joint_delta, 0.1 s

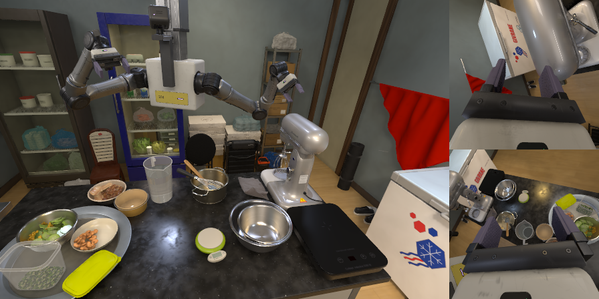R joints 77 24 -35 117 -104 87 28, 479 -39 1439, 43 73 -53, 82 -56 -10, 94. L joints -44 41 109 127 -118 104 -60, 73 696 1318, 45 61 -65, -19 -65 -74, 62. Torso joints 475. Base. Camera 1267 606 1569, -87 -20 -45, -24 97 4

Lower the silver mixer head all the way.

R499500500500500500500500 L500498518511506495501531
